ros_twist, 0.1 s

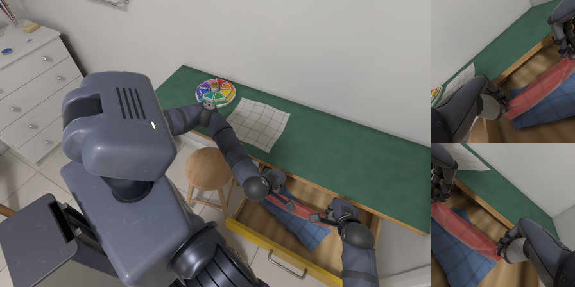R 493 -295 830, 6 10 -99, 90 42 10, 0, tips 16 36 125, 21 50 125, 4 50 126, -13 47 122, -27 49 109. L 437 -113 829, 10 -4 -99, -98 -16 -10, 0, tips 15 -38 124, 21 -51 126, 4 -50 125, -13 -47 122, -28 -49 109. Base. Camera 39 -277 1643, 38 47 -80, 74 -67 -5

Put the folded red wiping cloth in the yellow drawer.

right_twist: {linear: {x: -0.037, y: -0.010, z: -0.039}, angular: {x: 0.00, y: 0.00, z: 0.00}}
right_gripper: {position: 0.000}
right_thumb: {thumb_x: 0.000, thumb_y: 0.000, thumb_z: 0.000}
right_index: {index_x: 0.000, index_y: 0.000, index_z: 0.000}
right_middle: {middle_x: 0.000, middle_y: 0.000, middle_z: 0.000}
right_ring: {ring_x: 0.000, ring_y: 0.000, ring_z: 0.000}
right_little: {little_x: 0.000, little_y: 0.000, little_z: 0.000}
left_twist: {linear: {x: -0.038, y: -0.015, z: -0.044}, angular: {x: 0.00, y: 0.00, z: 0.00}}
left_gripper: {position: 0.000}
left_thumb: {thumb_x: 0.000, thumb_y: 0.000, thumb_z: 0.000}
left_index: {index_x: 0.000, index_y: 0.000, index_z: 0.000}
left_middle: {middle_x: 0.000, middle_y: 0.000, middle_z: 0.000}
left_ring: {ring_x: 0.000, ring_y: 0.000, ring_z: 0.000}
left_little: {little_x: 0.000, little_y: 0.000, little_z: 0.000}
cmd_vel: {linear: {x: 0.000, y: 0.000}, angular: {z: 0.00}}
